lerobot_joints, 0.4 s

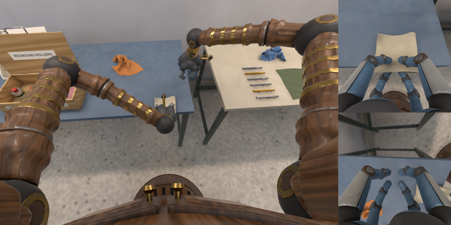R joints 34 92 -111 91 81 -62 -74, 789 -167 119, 21 0 -98, -69 71 -15, 35, tips 0 -28 179, 27 0 179, 0 27 179, -27 0 179. L joints 17 79 -129 121 -160 86 80, 574 -9 21, 67 0 -74, 52 -71 47, 32, tips 0 27 179, 24 0 179, 0 -24 179, -26 0 179. Torso joints 365. Base. Camera 106 -6 793, 51 -3 -86, -7 -100 0
{"right_j1.pos": 34.3, "right_j2.pos": 92.4, "right_j3.pos": -111.0, "right_j4.pos": 90.7, "right_j5.pos": 80.9, "right_j6.pos": -62.4, "right_j7.pos": -74.3, "right_grip.pos": 18, "right_thumb_x.pos": 0.0, "right_thumb_y.pos": -27.5, "right_thumb_z.pos": 178.7, "right_index_x.pos": 27.0, "right_index_y.pos": 0.1, "right_index_z.pos": 178.8, "right_middle_x.pos": 0.3, "right_middle_y.pos": 27.3, "right_middle_z.pos": 178.7, "right_ring_x.pos": -26.9, "right_ring_y.pos": 0.1, "right_ring_z.pos": 178.9, "left_j1.pos": 16.8, "left_j2.pos": 79.2, "left_j3.pos": -129.0, "left_j4.pos": 121.0, "left_j5.pos": -159.7, "left_j6.pos": 86.3, "left_j7.pos": 80.4, "left_grip.pos": 16, "left_thumb_x.pos": 0.0, "left_thumb_y.pos": 27.0, "left_thumb_z.pos": 178.5, "left_index_x.pos": 23.6, "left_index_y.pos": 0.0, "left_index_z.pos": 179.4, "left_middle_x.pos": -0.1, "left_middle_y.pos": -24.5, "left_middle_z.pos": 179.1, "left_ring_x.pos": -26.4, "left_ring_y.pos": 0.3, "left_ring_z.pos": 178.9, "t1.pos": 364.6, "forward.pos": 0.0, "left.pos": 0.0, "turn_left.pos": 0.0}

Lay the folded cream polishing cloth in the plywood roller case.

{"right_j1.pos": 34.3, "right_j2.pos": 92.4, "right_j3.pos": -111.0, "right_j4.pos": 90.7, "right_j5.pos": 80.9, "right_j6.pos": -62.4, "right_j7.pos": -74.3, "right_grip.pos": 18, "right_thumb_x.pos": 0.0, "right_thumb_y.pos": -26.7, "right_thumb_z.pos": 178.8, "right_index_x.pos": 27.4, "right_index_y.pos": 0.1, "right_index_z.pos": 179.0, "right_middle_x.pos": 0.3, "right_middle_y.pos": 27.7, "right_middle_z.pos": 178.8, "right_ring_x.pos": -27.3, "right_ring_y.pos": 0.1, "right_ring_z.pos": 179.1, "left_j1.pos": 16.8, "left_j2.pos": 79.2, "left_j3.pos": -128.9, "left_j4.pos": 121.4, "left_j5.pos": -159.5, "left_j6.pos": 86.7, "left_j7.pos": 80.4, "left_grip.pos": 9, "left_thumb_x.pos": 0.0, "left_thumb_y.pos": 19.3, "left_thumb_z.pos": 178.6, "left_index_x.pos": 16.3, "left_index_y.pos": 0.0, "left_index_z.pos": 179.1, "left_middle_x.pos": -0.1, "left_middle_y.pos": -17.1, "left_middle_z.pos": 179.1, "left_ring_x.pos": -18.7, "left_ring_y.pos": 0.3, "left_ring_z.pos": 179.0, "t1.pos": 364.5, "forward.pos": 0.0, "left.pos": 0.0, "turn_left.pos": 0.0}
